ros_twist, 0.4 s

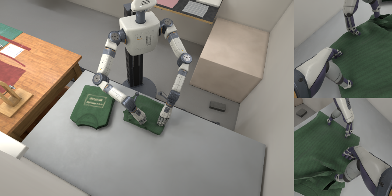R 621 -246 52, -23 -8 -97, 73 65 -23, 70, tips 15 4 124, 21 89 125, 4 89 125, -13 90 122, -28 91 108. L 680 -75 20, -6 -7 -100, -66 75 -1, 96, tips 16 8 122, 21 -106 124, 4 -107 125, -12 -107 121, -28 -103 103. Base. Camera 1209 -477 1299, -49 24 -84, 39 92 4

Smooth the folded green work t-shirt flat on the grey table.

right_twist: {linear: {x: -0.017, y: -0.007, z: -0.035}, angular: {x: 0.00, y: 0.00, z: 0.00}}
right_gripper: {position: 0.070}
right_thumb: {thumb_x: 0.000, thumb_y: 0.000, thumb_z: 0.000}
right_index: {index_x: 0.000, index_y: 0.000, index_z: 0.000}
right_middle: {middle_x: 0.000, middle_y: 0.000, middle_z: 0.000}
right_ring: {ring_x: 0.000, ring_y: 0.000, ring_z: 0.000}
right_little: {little_x: 0.000, little_y: 0.000, little_z: 0.000}
left_twist: {linear: {x: 0.000, y: 0.000, z: 0.000}, angular: {x: 0.00, y: 0.00, z: 0.00}}
left_gripper: {position: 0.096}
left_thumb: {thumb_x: 0.000, thumb_y: 0.000, thumb_z: 0.000}
left_index: {index_x: 0.000, index_y: 0.000, index_z: 0.000}
left_middle: {middle_x: -0.002, middle_y: 0.002, middle_z: -0.002}
left_ring: {ring_x: 0.000, ring_y: 0.000, ring_z: 0.000}
left_little: {little_x: 0.000, little_y: 0.000, little_z: 0.000}
cmd_vel: {linear: {x: 0.000, y: 0.000}, angular: {z: 0.000}}
